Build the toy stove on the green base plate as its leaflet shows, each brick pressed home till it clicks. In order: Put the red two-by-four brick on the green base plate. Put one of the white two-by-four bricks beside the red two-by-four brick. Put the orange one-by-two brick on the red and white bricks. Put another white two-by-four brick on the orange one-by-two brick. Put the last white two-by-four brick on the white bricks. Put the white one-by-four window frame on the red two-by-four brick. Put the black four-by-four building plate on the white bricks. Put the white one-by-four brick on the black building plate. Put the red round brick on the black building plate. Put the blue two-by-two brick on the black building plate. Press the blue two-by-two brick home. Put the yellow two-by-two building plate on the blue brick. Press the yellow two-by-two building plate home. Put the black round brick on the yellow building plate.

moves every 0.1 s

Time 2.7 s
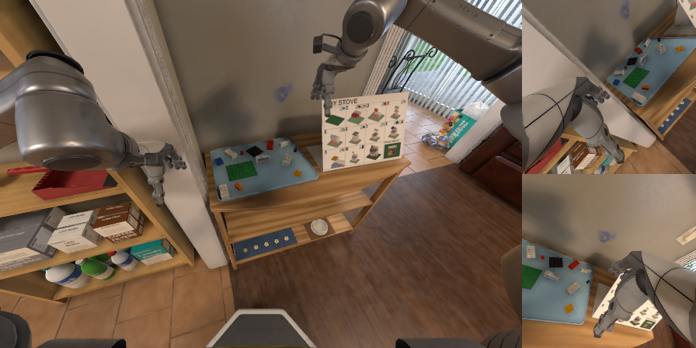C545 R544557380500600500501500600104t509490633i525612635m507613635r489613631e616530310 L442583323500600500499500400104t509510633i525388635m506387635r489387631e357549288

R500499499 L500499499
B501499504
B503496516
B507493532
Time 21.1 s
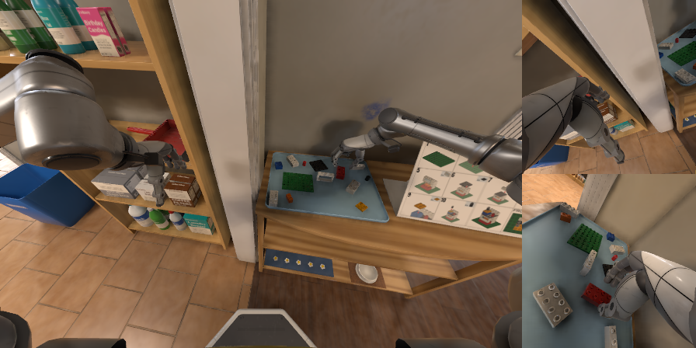C545 R587627385500600500406500535043t514521634i526580635m507580636r489543572e632557296 L442582323500600500499500400104t509510633i525388635m506387635r489387631e357549288

R499516497500499500500
R499514497e496506504
R499510498
R499506499
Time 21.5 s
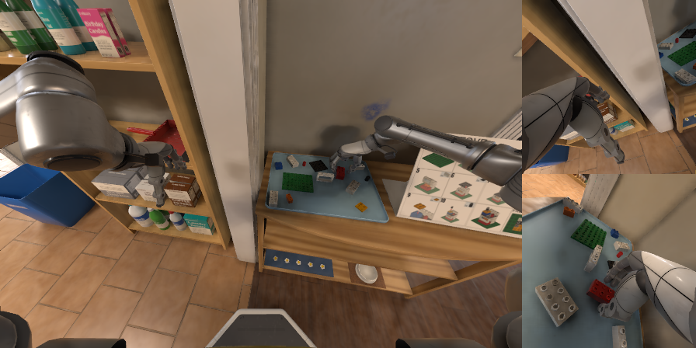C545 R587633385500600500406500535043t514521634i526580635m507580636r489543572e631560297 L442583323500600500499500400104t509510633i525388635m506387635r489387631e357549288

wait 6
R499499499
hold
hold
hold
Rt501504500i500496500m500496500
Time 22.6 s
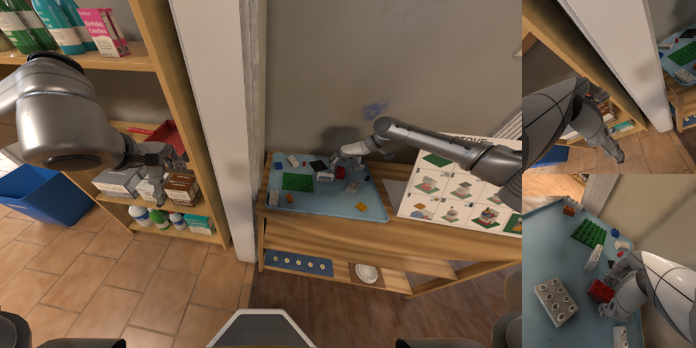C545 R586633385500600500406500535043t514521634i526580635m507580636r489543572e631561297 L442583323500600500499500400104t509510633i525388635m506387635r489387631e357549288

Rt501505500i500495500m500494500
Rt501505500i500495500
Rt501504500i500495500m500494500
Ri500495500m500494500
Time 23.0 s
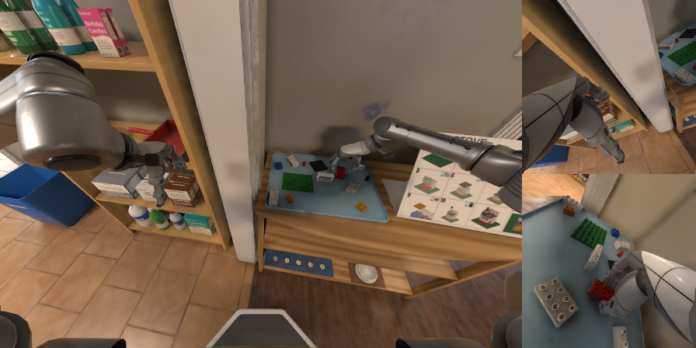C545 R586633385500600500406500535031t515526634i526574635m507573636r489543572e631561297 L442583323500600500499500400104t509510633i525388635m506387635r489387631e357549288

Rt500503501i500495500m500494500
Rt500499500i500495500m500500499
Rt500507498i499497499m500496498r500500499
R500499499t502524493i498490497m500488495r500500497
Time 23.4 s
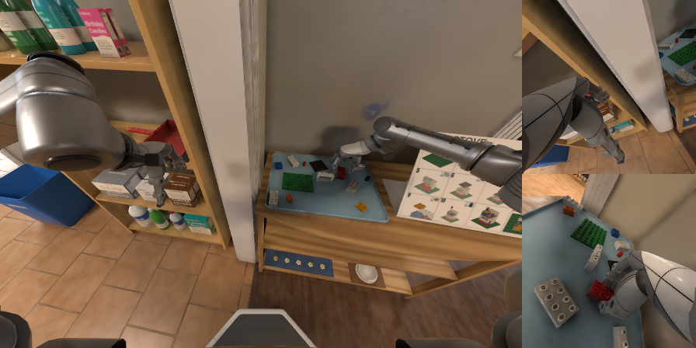C545 R586633385500600500406500535028t515526634i526571635m507571635r489543571e631561297 L442583323500600500499500400104t509510633i525388635m506387635r489387631e357549288

Rt504539485i497483494m499481492
Rt505542482i497480492m499479490r500500497
R499498499t505541482i498479492r500500497
R500495499t505540482m499478490r500500497
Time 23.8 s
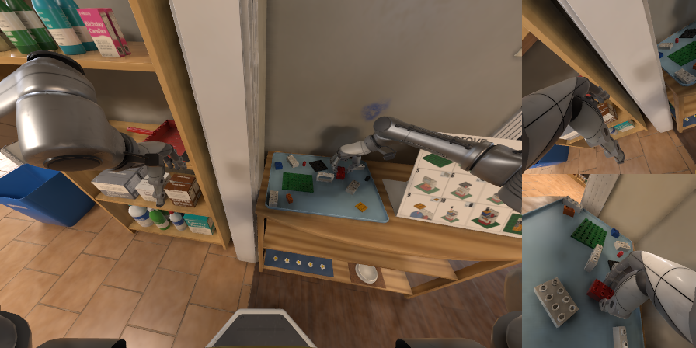C545 R586633385500600500406500535025t515529634i525570635m507570635r489543568e631561297 L442583323500600500499500400104t509510633i525388635m506387635r489387631e357549288

R500490499t504540482r500500497
R498482498500501500500t505540482r500501497
R494473497500502500500t505540482r500501497
R487469495500508499500t505540482r500501497
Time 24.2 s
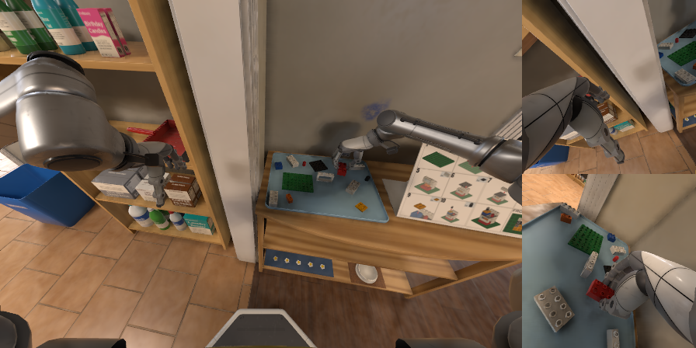C545 R585625384500600500407500537025t515529634i527570635m508570635r489544563e632557296 L442583323500600500499500400104t509510633i525388635m506387635r489387631e357549288

R477471492500517499500t505540482r500501497
R469477489500524500500t505540482e508476490
R465485487500528500500t505540482r500501499
R463492487500530501500t505540482r500502499
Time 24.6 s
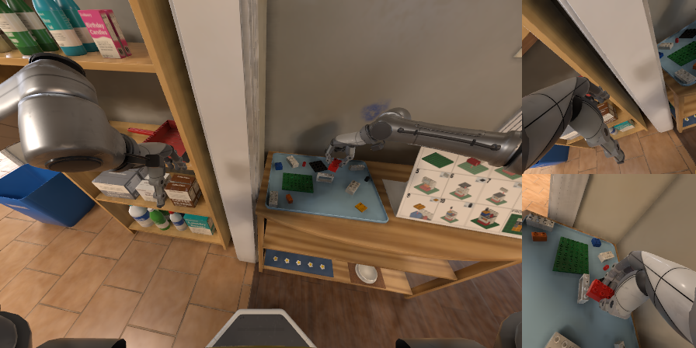C545 R573617381501600499425502566025t515529634i527570635m508570635r489546561e636548292 L442583323500600500499500400104t509510633i525388635m506387635r489387631e357549288

R462497487501531501500t505540482
R462501487501531501500t505540482
R462504487501531500500t505540482
R463506487501531500500t505540483
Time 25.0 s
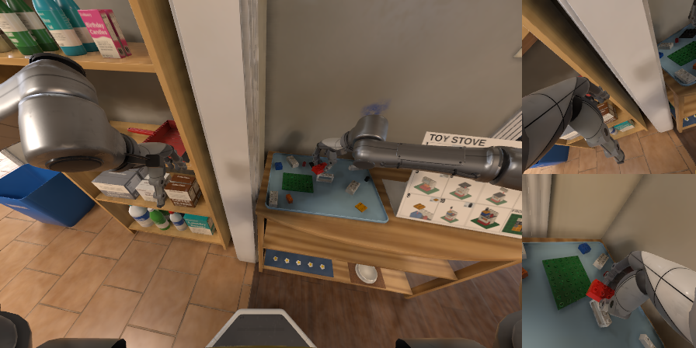C545 R557618376500600499461501592025t515529634i527570635m508570635r489547560e634553293 L442583323500600500499500400104t509510633i525388635m506387635r489387631e357549288

R463508488501531500500t505540483
R464511488501531500500t505540482
R465513488500529500500t505541482
R469515489500524500500t505541482
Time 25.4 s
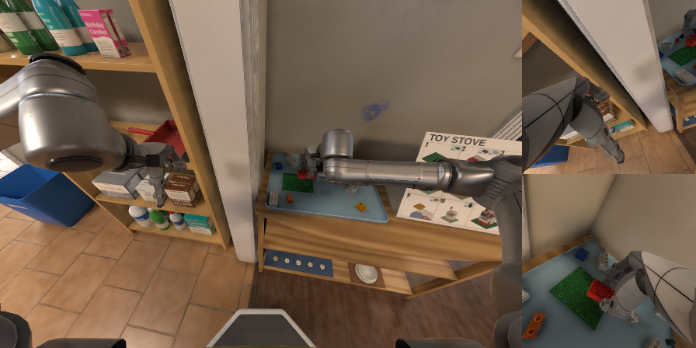C545 R543622371499600500502500600025t515529634i527570635m508570635r489547560e625565303 L442583323500600500499500400104t509510633i525388635m506387635r489387631e357549288

R475518491500518499500t506541482e470522523
R484518494500511499500t506541482
R492514497500505499500t506541482
R498509498t506541482
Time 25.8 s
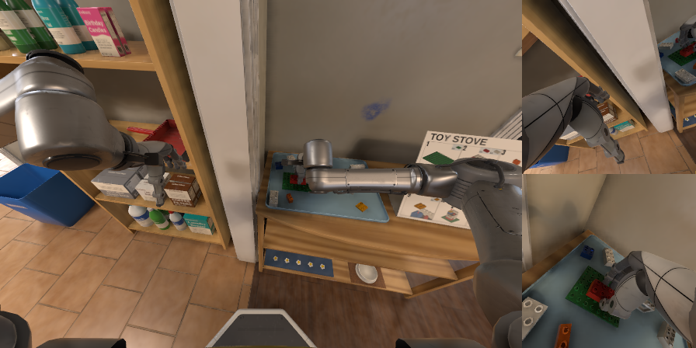C545 R537628369500600500515500599025t515529634i527570635m508570635r489547560e617572309 L442583323500600500499500400104t509510633i525388635m506387635r489387631e358549288

Rt506541482
Rt506541482
Rt506541482
Rt506541482
Rt506541482
Rt506541482
R502500499t506541482
Rt506541482
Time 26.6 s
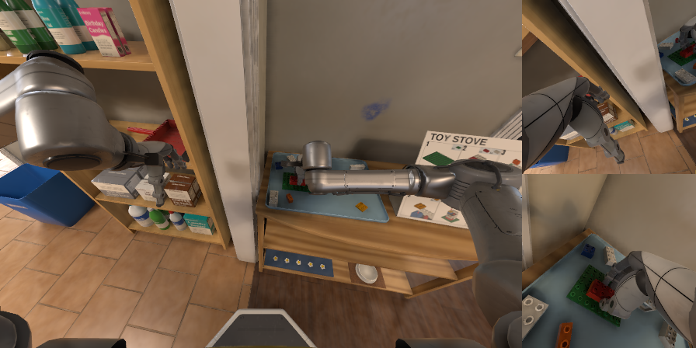C545 R537629369500600500515500599025t515529634i527570635m508570635r489547560e616573309 L442583323500600500499500400104t509510633i525388635m506387635r489387631e357549288

Rt506541482
Rt506541482
Rt506541482
Rt507541482
R501500499500502498500t507541482
R501501498501503497500t507541482
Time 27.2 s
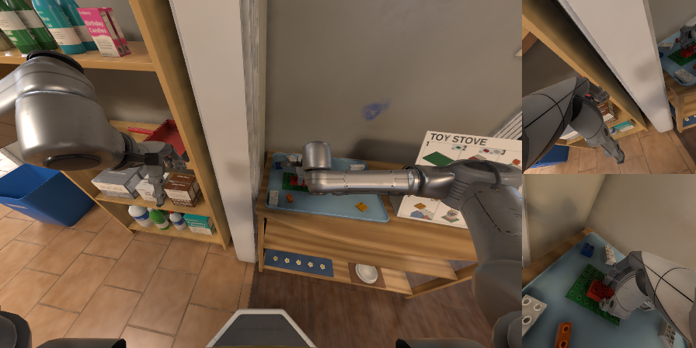C545 R538629369501600500516500599025t515529634i527570635m508570635r489547560e616573309 L442583323500600500499500400104t509510633i525388635m506387635r489387631e357549288

Rt507541482
R500502499t507541482
R500502499t507541482
R501503499t507541482
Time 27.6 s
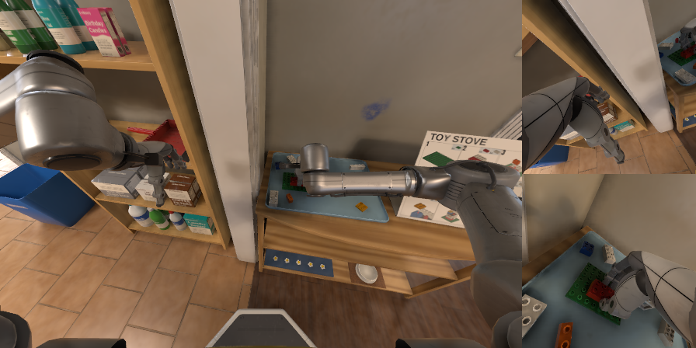C545 R538630369503600501518499598025t515529634i527570635m508570635r489547560e615574310 L442583323500600500499500400104t509510633i525388635m506387635r489387631e357549288

R501503499t507541482
R500504499
R500506499
R501508499
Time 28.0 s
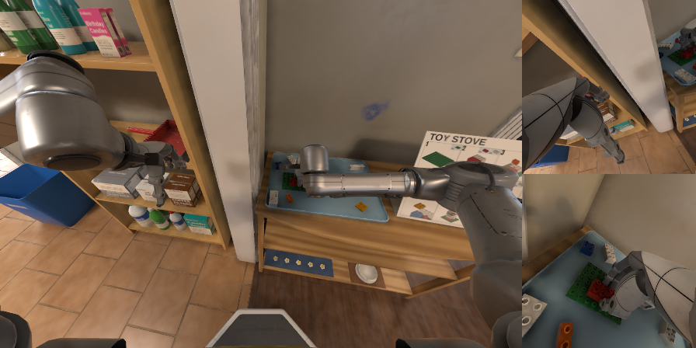C545 R538631370502600501518498598025t515529634i527570635m508570635r489547560e615574310 L442583324500600500499500400104t509510633i525388635m506387635r489387631e357549289

R501510499
R501512499
R501514499t505541482
R501516499t505541482
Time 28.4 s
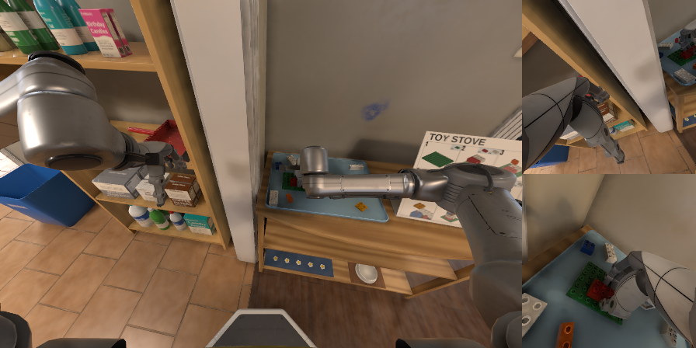C545 R538632370502600502518498598025t515529634i527569635m508570635r489547560e615575310 L442583324500600500499500400104t509510633i525388635m506387635r489387631e358549289

Rt505541482
R501512499t505541482m498479491
R501507498t505541482
R501503498t505541482
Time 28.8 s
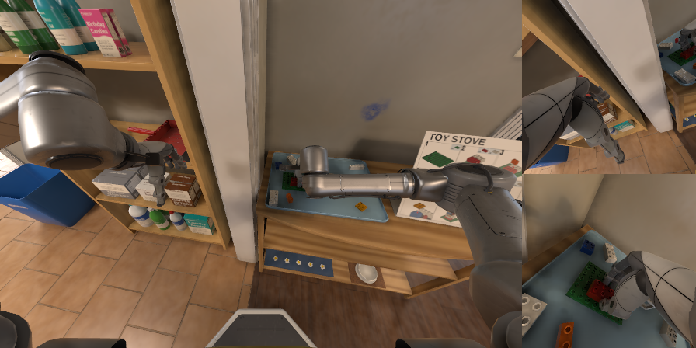C545 R538632370502600501518498598025t515528634i527569635m509570635r489547560e615575310 L442583324500600500499500400104t509510633i525388635m506387635r489387631e358549289

R500502498t505541482m497479491
Rt505541482
Rt505541482
Rt505541482i496480493
Rt503532489i497485495m498484493
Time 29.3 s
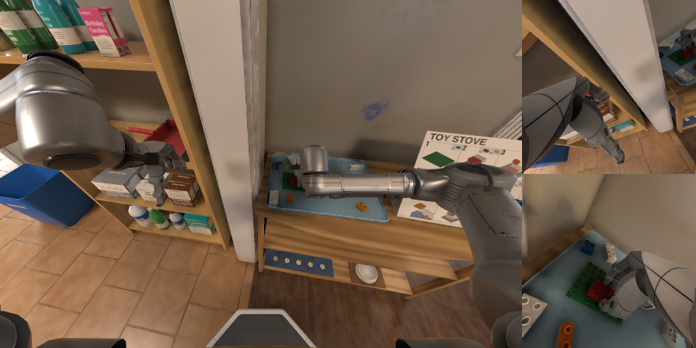C545 R538632369503600501518498598025t515528634i527569635m508570635r489547560e615575310 L442583323500600500499500400104t509510633i525388635m506387635r489387631e357549288

R501501499t501511497i499495498m499494498
R501499499t500499500i501500500m501500500
Ri501500500m501501500
Ri500501500
Rt500501500i500501500m500501500
R500499499t500498500i500503500m500503500
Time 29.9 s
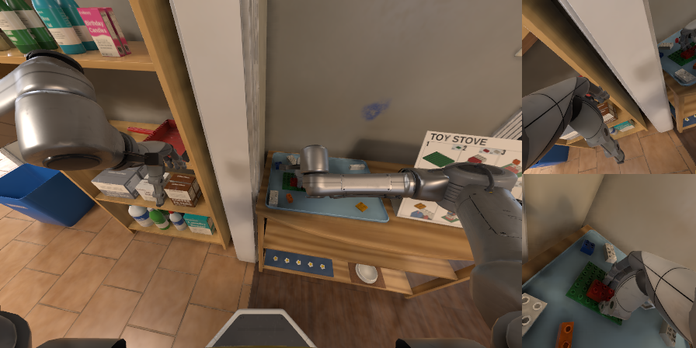C545 R538632369503600501518499598030t514525634i527572635m508572635r489547560e615575310 L442583323500600500499500400104t509510633i525388635m506387635r489387631e357549288

Rt499495500i500507500m499507500r500498503
Ri499507500m499507500r500499505
Rt500498500r500499506
R501498499r500499506
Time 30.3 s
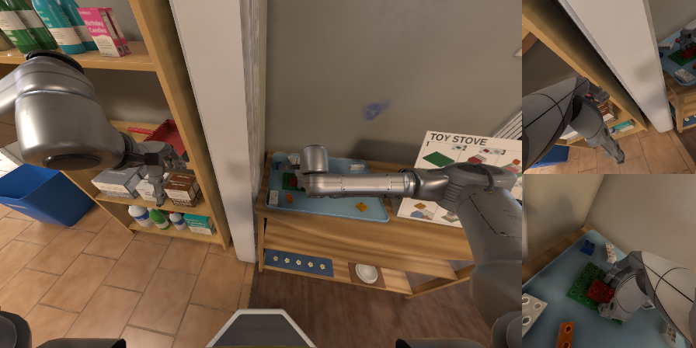C545 R538631369503600501518499598041t514521634i526579635m507579635r489546566e615575310 L442583323500600500499500400104t509510633i525388635m506387635r489387631e357549288

R501493499t500498500i499504500m500504500r500499505
R500487498t499494500i500507500m500507500r500498504e500490503
R496480496t498491500i500510500m500510500r500499503
R490477493t498489500i500511500m500510500
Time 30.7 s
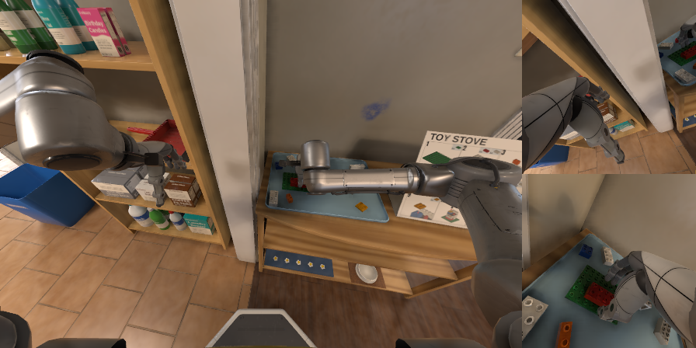C545 R537626368502600501518499598057t513515634i526587635m507588635r489544571e615572310 L442583323500600500499500400104t509510633i525388635m506387635r489387631e357549288

R481477487500499500500t498489500i500511500m500511500
R473480480499498500500t499492500i500508500
R468485476499498501500
R466489476499498501500e478500515
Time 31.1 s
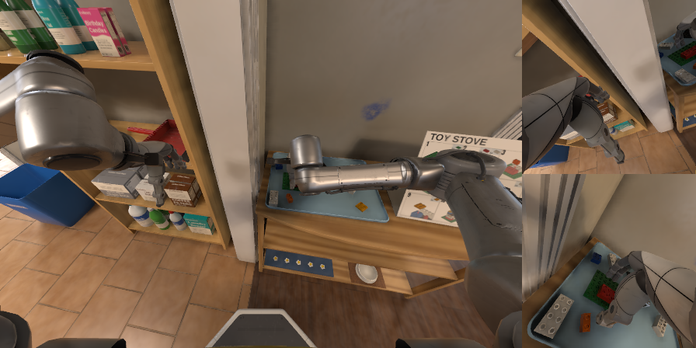C545 R527619362502600501516499599075t511506634i526597635m507597635r489544571e610570315 L442583323500600500499500400104t509510633i525388635m506387635r489387631e357549288

R466494476499498501500
R468497477500498501500
R473503479500498501500
R479507484
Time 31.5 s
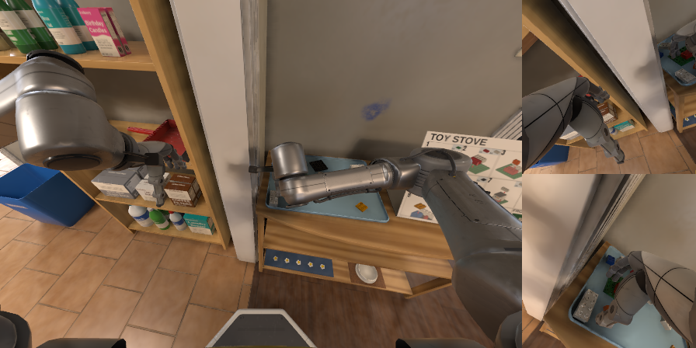C545 R513618352500600501513499599076t511505634i526597635m507597635r489544571e600573320 L442583323500600500499500400104t509510633i525388635m506387635r489387631e358549288

R487510490499499500500
R494509494
R499506497
hold
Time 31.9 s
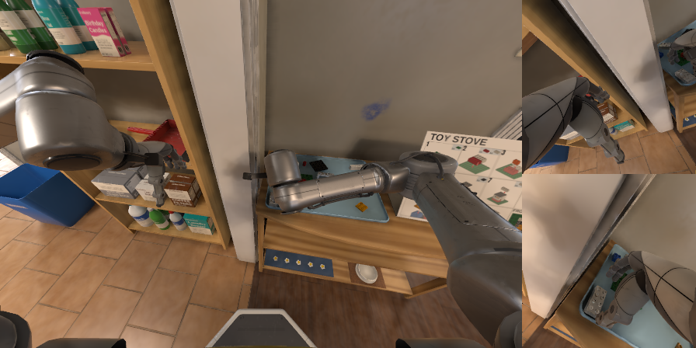C545 R510622350501600500512500599076t511505634i526597635m507597635r489544571e596576321 L442583323500600500499500400104t509510633i525388635m506387635r489387631e358549288

hold
hold
R501505500
R501511499
R502516499500500501500e502506497
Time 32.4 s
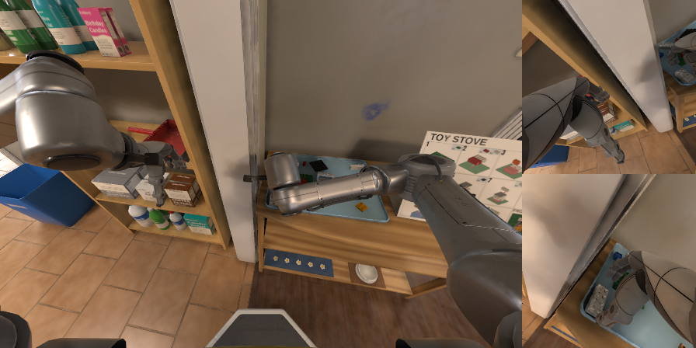C545 R510625350500600500512500599076t511505634i526597635m507597635r489544571e596577321 L442583323500600500499500400104t509510633i525388635m506387635r489387631e358549288

R502517499e501506497
R502516499e502509496
R500514499
R500510499
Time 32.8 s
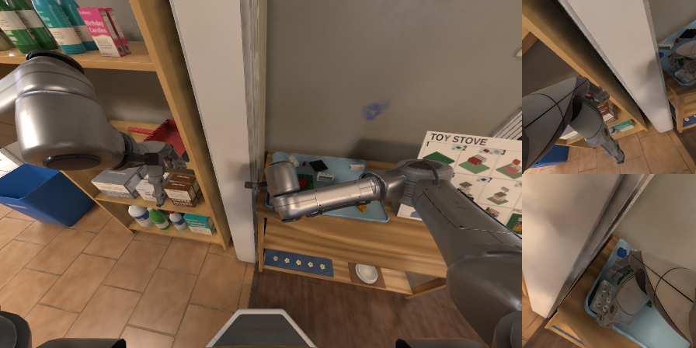C545 R510631350500600500512500599076t511505634i526597635m507597635r489544571e597581319 L442583323500600500499500400104t509510633i525388635m506387635r489387631e357549288

R501506499
R501503499
hold
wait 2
Rt501503500i500495500m500496500
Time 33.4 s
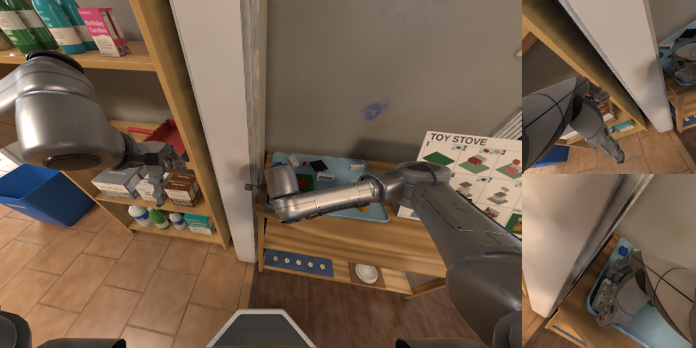C545 R510633350500600500512500599076t511505634i526597635m507597635r489544571e597582319 L442583323500600500499500400104t509510633i525388635m506387635r489387631e358549288

Rt501505500i500494500m500495500
Rt501505500i500494500m500495500
Rt501505500i500494500m500495500
Rt501504500i500494500m500495500
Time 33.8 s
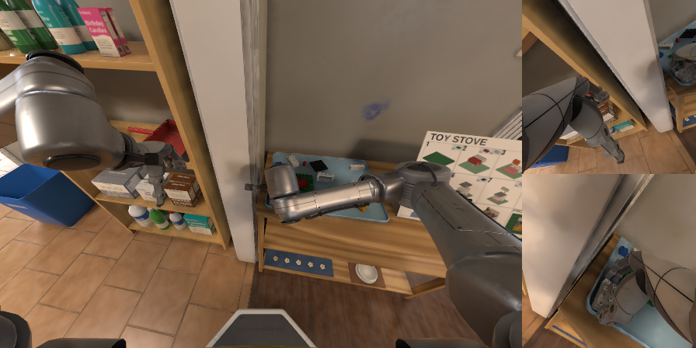C545 R510633350500600500512500599064t512510634i526590635m507591635r489544571e597582319 L442583323500600500499500400104t509510633i525388635m506387635r489387631e358549288

Rt501504500i500495500m500495500
Rt500499500i499500500m500495500
Rt500508500i499497500m500497499
Rt502526497i499488499m499490498r500500498
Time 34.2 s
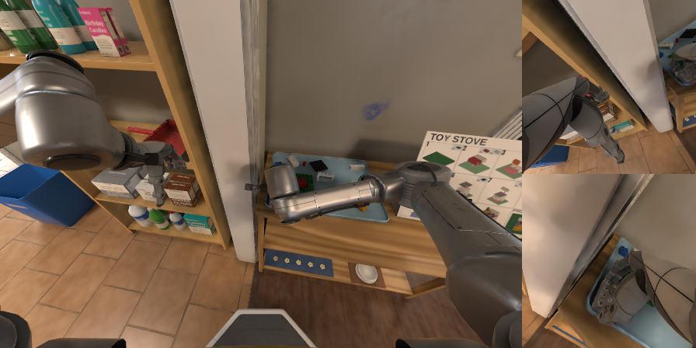C545 R510633350500600500512500599061t512510634i525588635m507587635r489544571e597582319 L442583323500600500499500400104t509510633i525388635m506387635r489387631e358549288

Rt504542490i499480497m499483495r500500497
Rt504545488i498477496m499479494r500500497
R501498499t504545487i498475495m499477493r500500497
R501495499t504544487r500500497
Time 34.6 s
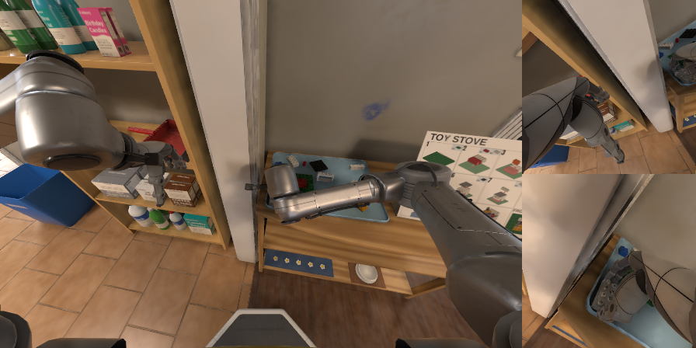C545 R511632350500600500512500599057t513514634i526587635m507587635r489544567e597582319 L442583323500600500499500400104t509510633i525388635m506387635r489387631e358549288

R501490499t504544487r500500497
R503485502501497500500t504544487r500501497
R508481507500492500500t504544487r500501497
R513481511500484500500t504544487r500501497
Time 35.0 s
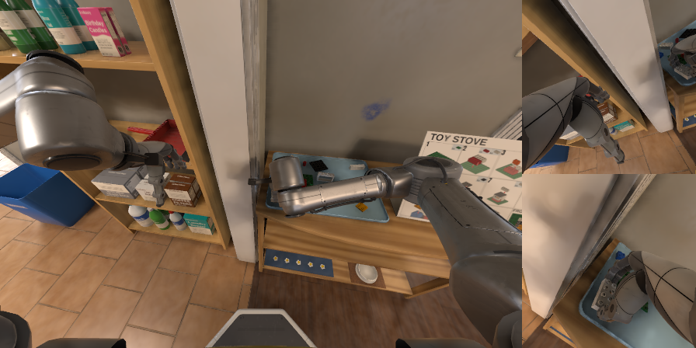C545 R512626352500600500505500600057t513514634i526587635m507587635r489545563e599578319 L442583323500600500499500400104t509510633i525388635m506387635r489387631e358549288

R517484515500476500500t504544487r500501497e535473488
R520489517500471500500t504544487e540471483
R521491518500468501500t504544487r500501498e539472480
R521492518500467501500t504544487r500501499e534474480
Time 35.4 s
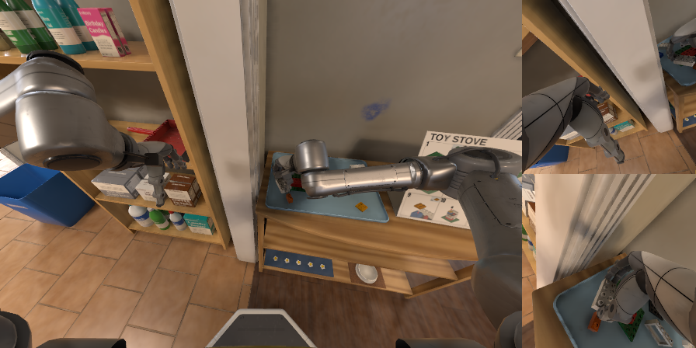C545 R520622359501600500464501593057t513514634i526587635m507587635r489546560e613567313 L442583323500600500499500400104t509510633i525388635m506387635r489387631e357549288

R521494518500466501500t504544487e527472483
R521496518500466501500t504544487
R521497519500467501500t504544487
R521497519500467501500t504544487
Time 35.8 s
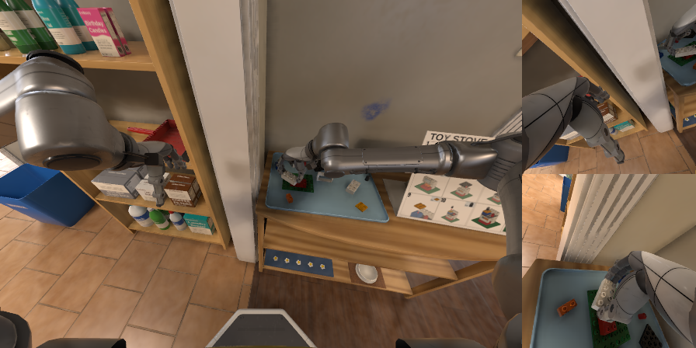C545 R528621367501600500425501566057t513514634i526587635m507587635r489546560e622555308 L442583323500600500499500400104t509510633i525388635m506387635r489387631e357549288

R521498519500467501500t504544487
R521500520500468501500t503544487m500477494
R519502520500470500500t503544487
R515507516500474501500t503544487m499477494
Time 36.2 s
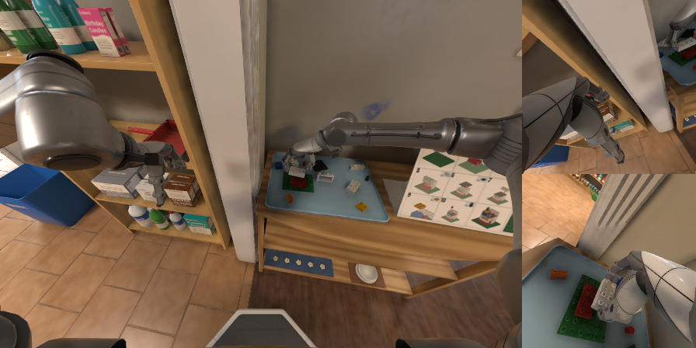C545 R536622375501600500404500528057t513514634i526587635m508587635r489546560e620546309 L442583323500600500499500400104t509510633i525388635m506387635r489387631e357549288

R512514511499482501500t503544487
R508517506499490500500t503544487
R504515502t503544487
R501509500t503544487
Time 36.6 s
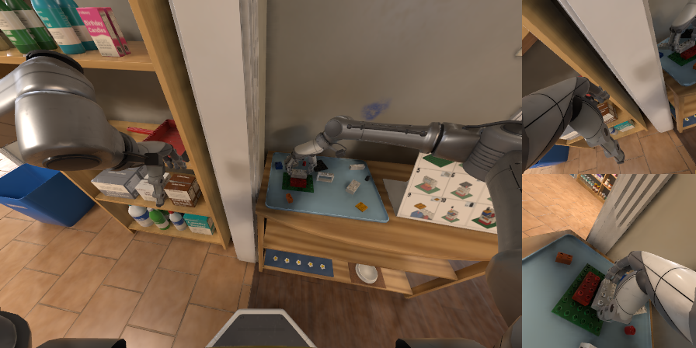C545 R539628378500600499401500515057t513514634i526587635m507587635r489546560e617552312 L442583323500600500499500400104t509510633i525388635m506387635r489387631e357549288

Rt503544487
Rt503544487
Rt503544487
Rt503544487
R500500498t503544487
R499501496t503544487
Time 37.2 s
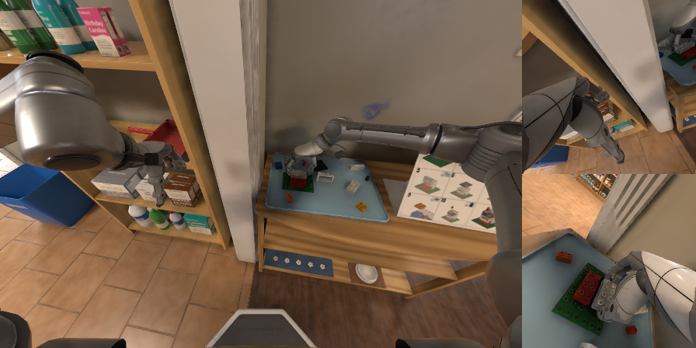C545 R539629378500600499401500515057t513514634i526587635m507587635r489546560e617553312 L442583323500600500499500400104t509510633i525388635m506387635r489387631e357549288

R498501495t503544487
R499500495499500500500t503544487
R500500497t503544487
R500501499t503544487
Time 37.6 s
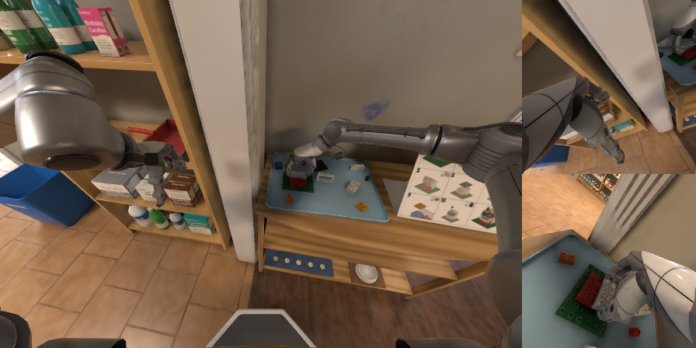C545 R538629376500600499401500515057t513514634i526587635m507587635r489546560e617553312 L442583323500600500499500400104t509510633i525388635m506387635r489387631e357549288

R500502499t503544487
R500502499t503544487
R500502499t503544487
R500504499t503545487
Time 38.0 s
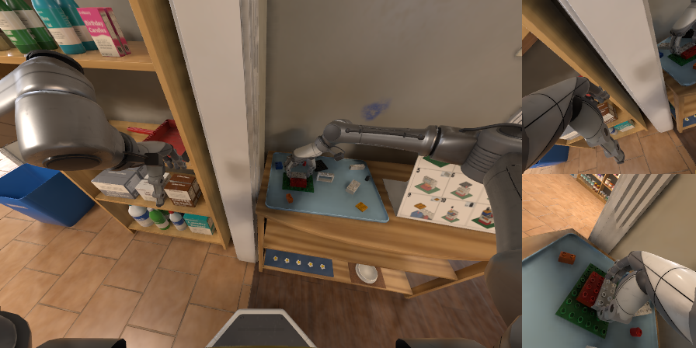C545 R538630376500600498401500516057t513514634i526587635m507587635r489546560e617554312 L442583323500600500499500400104t509510633i525388635m506387635r489387631e357549288

R500506499t503545487
R500508499t503545487
R500510499t503545487
R500512499t503545487m499478494
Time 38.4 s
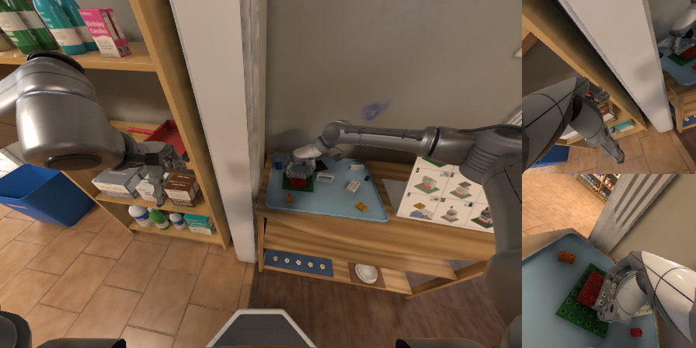C545 R538631377500600499401500516057t512513634i526586635m507587635r489546560e617554313 L442583324500600500499500400104t509510633i525388635m506387635r489387631e357549289

R501514499t505546487i498477496
R501515498t505546487
R501514498t505546487
Rt505546487
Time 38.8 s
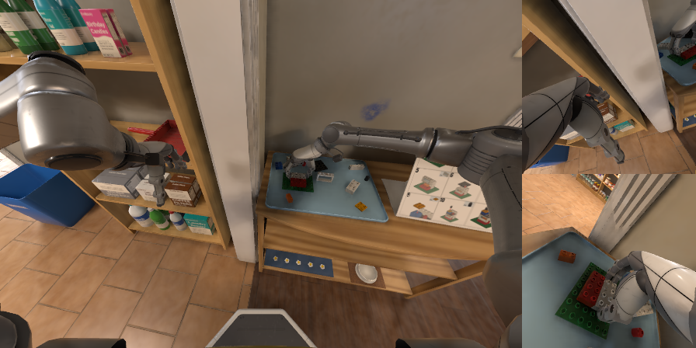C545 R538632377500600499401500516057t512513634i526585635m507586634r489546560e617555313 L442583324500600500499500400104t509510633i525388635m506387635r489387631e358549289

R501511499t505546487
R501506499t505546487
R501503498t505546487
Rt505546487e499499501
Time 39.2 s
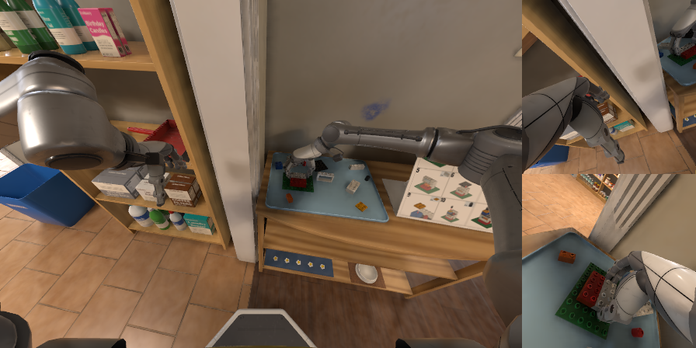C545 R538631377500600499401500516057t512513634i526586635m507586635r489546560e617555312 L442583324500600500499500400104t509510633i525388635m506387635r489387631e357549289

Rt505546487
Rt505546487
Rt505546487
R501502499t502524497i499488499m499489498
R501500499t500499500i500499500m500499500
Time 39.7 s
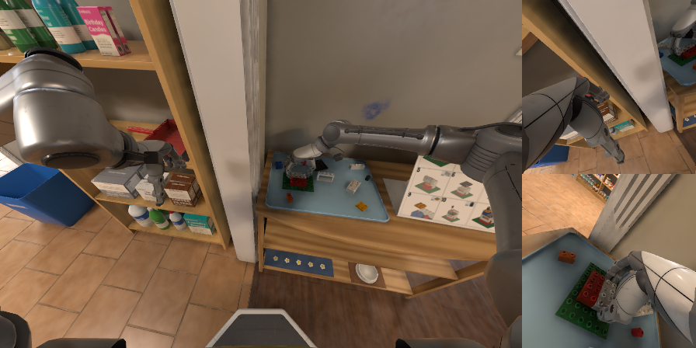C545 R538631377500600499401500516058t512512634i526586635m507587635r489546560e617553312 L442582323500600500499500400104t509510633i525388635m506387635r489387631e357549288

R501499499i500501500m500501500
hold
R500496499t500501500i500501500m500501500
R500492499t500500499i500501500
